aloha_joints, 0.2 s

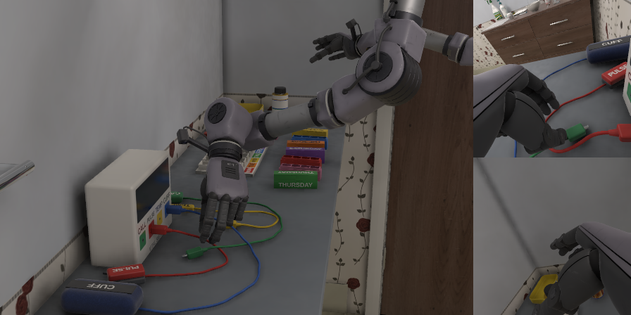R joints -13 4 116 142 32 -75, 520 -226 261, 87 27 -42, 39 -89 23, 96, tips 15 -12 123, 26 105 124, 5 106 125, -16 106 122, -40 102 103. L joints -8 26 75 -11 -89 146, 264 598 55, 14 25 -96, 77 -64 -5, 30, tips 15 -25 124, 22 -69 126, 5 -69 125, -11 -40 66, -27 -37 60. Torso joints 624. Base. Camera -430 1417 541, 58 -76 -31, -80 -60 -1
[-0.138, 0.452, 1.301, -0.183, -1.560, 2.550, 0.31, 0.015, -0.025, 0.124, 0.022, -0.069, 0.126, 0.005, -0.069, 0.125, -0.011, -0.040, 0.066, -0.027, -0.037, 0.060, -0.232, 0.067, 2.031, 2.487, 0.550, -1.316, 1.00, 0.015, -0.012, 0.123, 0.026, 0.105, 0.124, 0.005, 0.106, 0.125, -0.016, 0.106, 0.122, -0.040, 0.102, 0.103, 0.624, 0.000, 0.000, 0.000]

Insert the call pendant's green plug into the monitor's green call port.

[-0.107, 0.454, 1.260, -0.163, -1.558, 2.517, 0.24, 0.015, -0.031, 0.123, 0.022, -0.066, 0.125, 0.005, -0.067, 0.124, -0.012, -0.040, 0.067, -0.027, -0.037, 0.059, -0.231, 0.067, 2.030, 2.487, 0.550, -1.316, 1.00, 0.015, -0.012, 0.123, 0.026, 0.105, 0.124, 0.005, 0.106, 0.125, -0.016, 0.106, 0.122, -0.040, 0.102, 0.103, 0.624, 0.000, 0.000, 0.000]
